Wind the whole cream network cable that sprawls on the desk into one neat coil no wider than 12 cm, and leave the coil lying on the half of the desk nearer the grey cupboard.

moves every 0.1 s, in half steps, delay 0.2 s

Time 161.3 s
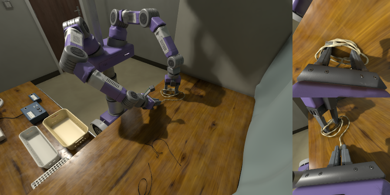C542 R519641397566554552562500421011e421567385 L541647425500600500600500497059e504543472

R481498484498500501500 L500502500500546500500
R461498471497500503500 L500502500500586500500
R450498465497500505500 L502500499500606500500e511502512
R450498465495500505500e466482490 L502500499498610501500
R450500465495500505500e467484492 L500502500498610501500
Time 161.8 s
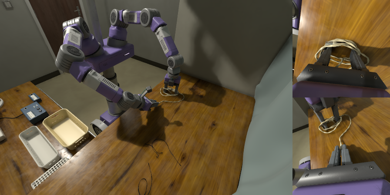C542 R514641393565556551561500421011e418566384 L541647425500600500590500456059e505544473

R449498464495500505500e465486493 L500502500500610500500
R450498465498498507500 L500502500500610500500
R450500465498498507500 L500502500500610500500
R452498465495500505500 L499500498500610500500
R452500467495500505500 L500500500500610500500
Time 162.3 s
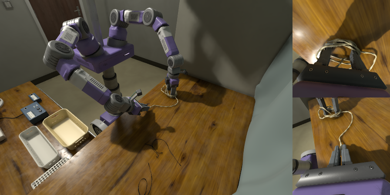C542 R500640383562561549562500421011e409561381 L541647425500600500509500400059e509545477

R458500472497500505500 L500502500500610500500
R464500474 L500502500501602502500
R480500487499500502500 L500502500501564502500
R493500496
L498502501500504500500
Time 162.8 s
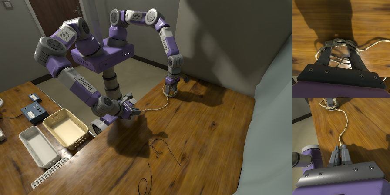C542 R489640375560565547561500421011e403558381 L541647425500600500424500436059e513547481

hold
hold
R487500489498500501500
R472498478497500503500
R462498473
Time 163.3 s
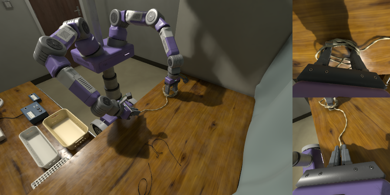C542 R488640375559566546562500421011e403557381 L541647425500600500421500439059e513547481

R464500474499500504500
R465500476497500505500
R464498474495500505500
R459500471495500505500
R459500469495500505500
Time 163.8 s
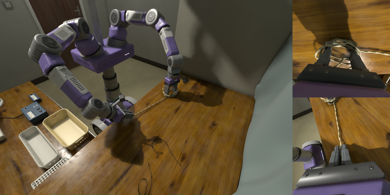C542 R479639369557569545562500421011e399555380 L541647424500600500421500439059e513547481

R469502477
hold
hold
hold
R498502494497502503500
R509502502499502502500 L513500509501496498512
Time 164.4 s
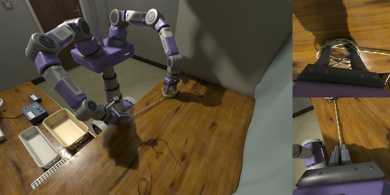C542 R474639366556569545562500422011e397554380 L540647423499600499420499440058e513547481

R517502508 L513500509501494498500
R519502511500500500500e504504501 L510500508501492498521
R522500515501500498500e504510499 L507500504501492498500
R522502515501500498500 L505502503502492499520
R527500516501500498500 L502502501502492499500
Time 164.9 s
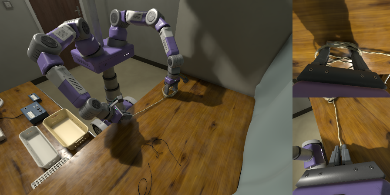C542 R479640368557569545562500421011e398554380 L541647424500600499422499437068e513547481

R525502518501500498500 L500502500500492500500
R516500512 L500500500500494500500
L502500499500494500500
L502500499500492500500
L500502500500492500500
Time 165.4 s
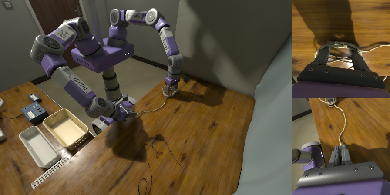C542 R484640372558568545561500421011e401556381 L541647425499600500427499432069e513547481

L500502500502492499500
L500500500502494499500
L500500500500496500500
hold
hold
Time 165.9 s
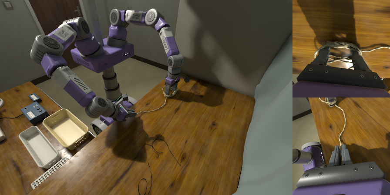C542 R484640372558568545561500421011e400556381 L541647425500600500431500428069e513547480

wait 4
L500502500500500500490
L500502500500500500490
L500500500500500500490
hold
L500502500502500499490
L500502500500500500490
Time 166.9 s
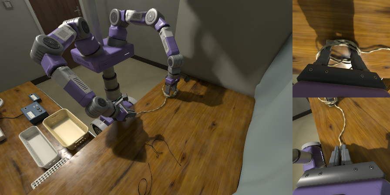C542 R484640372558568545561500421011e400556381 L541647425499600500431499427059e513547481

L500500500500500500490
L500500500500500500490
L500500500500500500460
L500500500
hold
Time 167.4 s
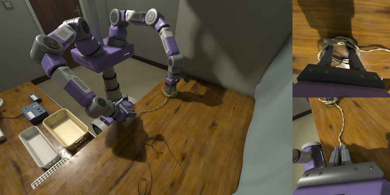C542 R484640372558568545561500421011e400556381 L541647425500600500431500427049e513547480

hold
hold
hold
L500494500500496500500
L500474500500484500500
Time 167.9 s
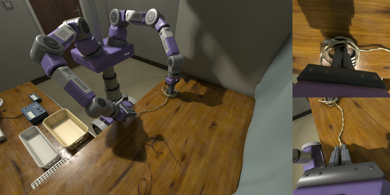C542 R484640372558568545561500421011e400556381 L541647425499600500431500427009e513547480

L500452500500464500500
L500436500500430500500
L500434500502402499500
L500438500502390499500
L500448500500388500500
